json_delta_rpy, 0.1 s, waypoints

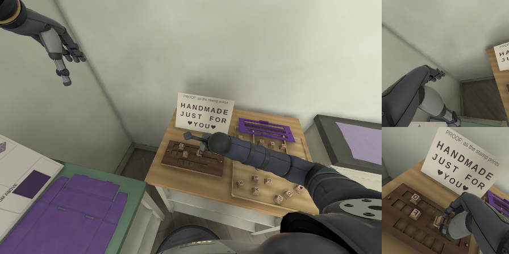R 459 -134 80, -1 24 -97, 93 -35 -10, 5, tips 15 32 124, 16 59 126, 7 45 63, -10 42 56, -22 42 51. L 537 203 474, 0 0 -100, -100 0 0, 96, tips 15 12 123, 21 -106 124, 4 -106 125, -13 -107 122, -28 -104 102. Base. Camera 126 -15 665, 63 -13 -77, -21 -98 0

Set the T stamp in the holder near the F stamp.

{"right": {"position": {"x": -2.6, "y": 15.2, "z": -19.1}, "rotation": {"roll": 0.5, "pitch": 0.2, "yaw": -4.5}, "grip": 0.00, "thumb": {"thumb_x": 1.7, "thumb_y": 16.4, "thumb_z": -5.6}, "index": {"index_x": 2.6, "index_y": -16.3, "index_z": -6.1}, "middle": {"middle_x": 0.0, "middle_y": -0.5, "middle_z": 0.2}, "ring": {"ring_x": 0.0, "ring_y": 0.9, "ring_z": -0.4}, "little": {"little_x": 0.4, "little_y": -0.1, "little_z": -0.1}}, "left": {"position": {"x": -0.6, "y": -0.7, "z": 0.2}}}
